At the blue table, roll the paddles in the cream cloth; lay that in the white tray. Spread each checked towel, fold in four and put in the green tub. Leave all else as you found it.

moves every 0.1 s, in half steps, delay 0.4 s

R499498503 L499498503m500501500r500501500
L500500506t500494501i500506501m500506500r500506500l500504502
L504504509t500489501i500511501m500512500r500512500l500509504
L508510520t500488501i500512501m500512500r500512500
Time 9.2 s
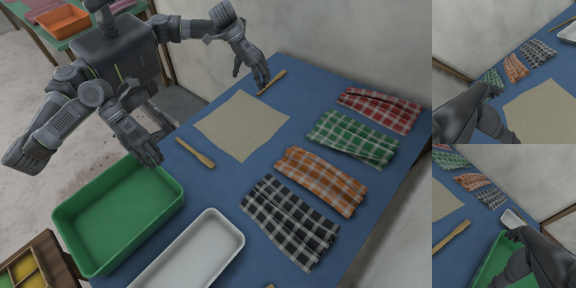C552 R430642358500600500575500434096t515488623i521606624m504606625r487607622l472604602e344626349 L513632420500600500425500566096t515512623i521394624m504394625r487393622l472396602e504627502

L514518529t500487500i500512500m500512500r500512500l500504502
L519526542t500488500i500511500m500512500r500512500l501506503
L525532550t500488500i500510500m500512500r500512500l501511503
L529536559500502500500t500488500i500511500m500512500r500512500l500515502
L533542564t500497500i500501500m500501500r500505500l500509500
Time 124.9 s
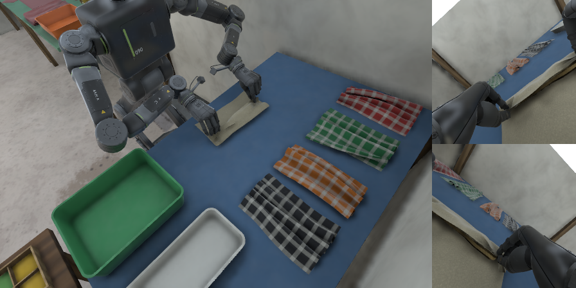C552 R480674403530591471565458436000t514539624i523551626m504548624r488547622l472549609e399636371 L520675442527591467443543571000t514460625i517447626m506455563r490457556l478458551e504639554

Rt502491500i499511500m499517503r499520502l499516501 Lt500508499i497491500m500499507r500503506l501502507
Rt502486501i499514500m500513501r500514500l500517500 Lt500513500i496487500m500501509r500502508l501502504
Rt501486501i500515500m500511500 Lt501514500i498486499m500501507l500501502
Rt500493500i500507499r500504499l501505499 Lt500507500i499493499l500500502
Ri500502500 Lt500502500i500498500m500500501r500500502
hold
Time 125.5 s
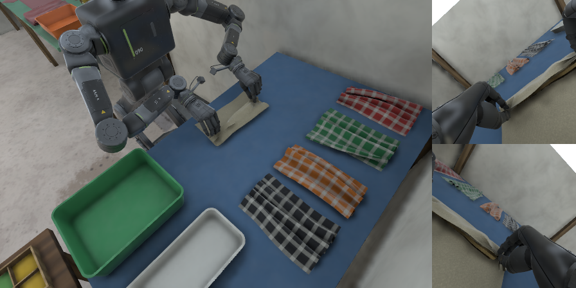C552 R480674403530591471565458436006t515537624i521557626m503559626r487561623l471561610e399636371 L520675442527591467443542571000t515463624i516443626m506455569r490460561l478460556e504639554

Ri500499500 Ll500500501
hold
hold
Ll501501501
hold
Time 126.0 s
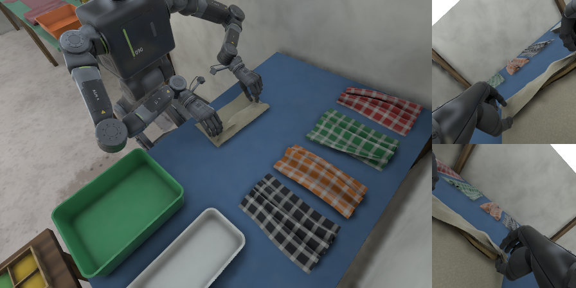C552 R480674403530591471565458436024t515527624i521567626m504566625r487567622l472568609e399636371 L520675442527591467443542571013t515473624i515433626m506457574r490460566l478460558e504639554

hold
hold
hold
R498492501e505490496 L498490501501502502500e509488501
R498484501503498503500 L498484501503502503500e513482499
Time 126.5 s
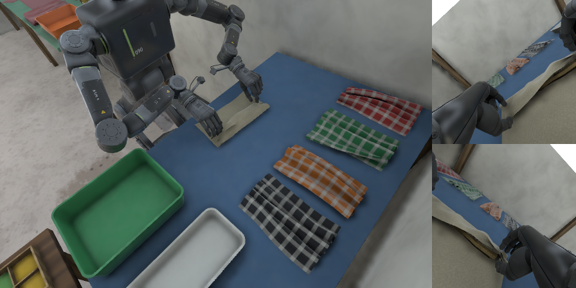C552 R480674403530591471565458436024t515527624i521566625m504566625r487567622l472568609e399636371 L520675442527591467443542571013t515473624i515433626m506457574r490460566l479461560e504639554

R498474501504496505500 L498474501506502504500
R497468499507496506500 L498470501507502506500
R496468500508494508500 L498466501507504506500
R496472500508492508500 L499470503509506505500
R496478502508490508500 L498478505510508504500
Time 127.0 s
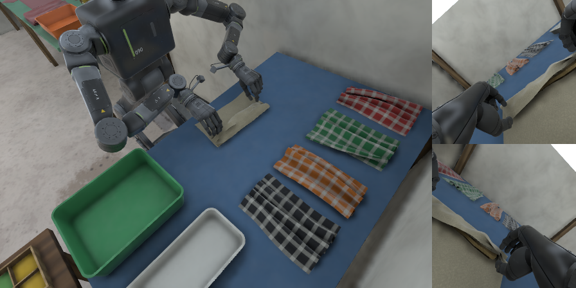C552 R480672403529592472566460437024t515527624i521566625m504566625r487567622l472568609e400634370 L520672443525592469443540572013t515473624i515433626m506457574r490460566l479461560e506637554

R494486502506488508500 L496484506510510504500
R492490506506486510500 L495488509511512506500
R489490509506482510500 L496488510511516506500
R486490512507478512500 L495490513511518506500
R486490512507474512500 L493490514513522505500
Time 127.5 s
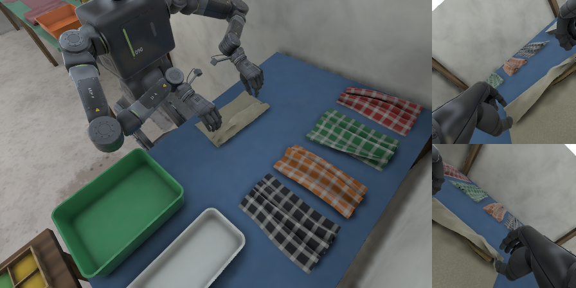C552 R479666404524595480573469439024t515527624i521566625m504566625r487567622l472568609e398630367 L520667444519595474446532578013t515473624i515433626m506457574r490460566l479461560e510631554

R485492515505472513500e482472482 L491490515513524505500
R484492513505470513500e482470482 L490490517515526505500
R483492516506470515500 L490490517513526505500
R481492517506470515500 L490492517516526507500
R482492518505470513500 L490492517513526505500
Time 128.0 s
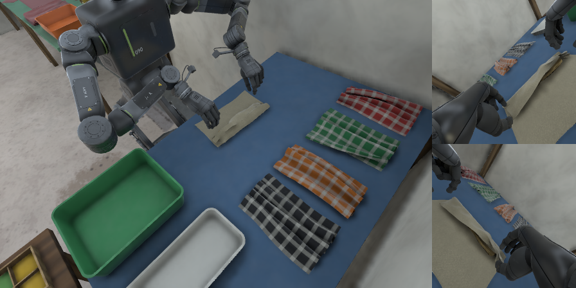C552 R476664407517598489586479453024t515527624i521566625m504566625r487567622l472568609e394625363 L518665447511598482458521588013t515473624i515433626m506457574r490460566l479461560e512623556

R483494516505472513500 L490494517513526505500
R485496515505474511500 L492494516512524504500
R486496512505476511500 L490494513512522504500
R488496512504478509500 L492494512510518502500
R491496510503482507500 L493496509508514503500
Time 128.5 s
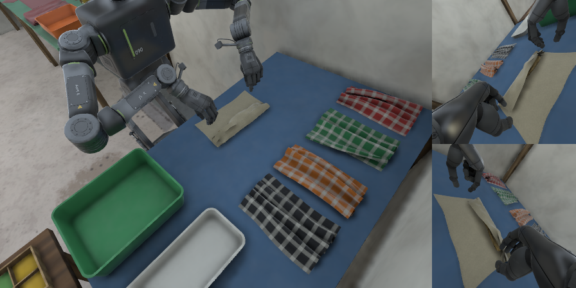C552 R472663412508600496597492476024t515527624i521566625m504566625r487567622l472568609e390619360 L516663452504600492478509597013t515473624i515433626m506457574r490460566l479461560e513617558

R492496508502488506500 L494496507505510502500
R493498505502492504500 L495498504503508503500
hold
hold
hold
